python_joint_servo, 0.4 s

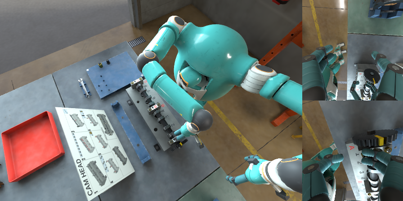R joints 117 13 -76 74 104 -89 109, 393 154 149, 0 0 -100, 91 -41 0, 40, tips 0 -29 130, 12 28 131, -12 27 130. L joints 121 100 -94 109 -68 96 18, 386 389 228, -1 1 -100, 97 -26 -1, 95, tips 0 57 145, 12 -56 146, -12 -55 147. Torso joints 471. Base. Camera 597 123 822, -29 -29 -91, -68 73 -1
right.servo_j([2.040, 0.226, -1.332, 1.288, 1.817, -1.560, 1.906])
right.gripper.move(0.040)
right.move_thumb(0.000, -0.029, 0.130)
right.move_index(0.012, 0.028, 0.131)
right.move_middle(-0.012, 0.027, 0.130)
left.servo_j([2.115, 1.739, -1.642, 1.896, -1.182, 1.676, 0.312])
left.gripper.move(0.095)
left.move_thumb(0.000, 0.057, 0.145)
left.move_index(0.012, -0.056, 0.146)
left.move_middle(-0.012, -0.055, 0.147)
torso.move(0.471)
base.move(0.000, 0.000, 0.000)

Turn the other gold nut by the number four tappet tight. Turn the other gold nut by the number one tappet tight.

right.servo_j([2.047, 0.204, -1.344, 1.247, 1.820, -1.554, 2.117])
right.move_thumb(0.000, -0.029, 0.129)
right.move_middle(-0.012, 0.028, 0.131)
left.servo_j([2.115, 1.738, -1.642, 1.895, -1.182, 1.676, 0.311])
left.move_middle(-0.012, -0.056, 0.147)
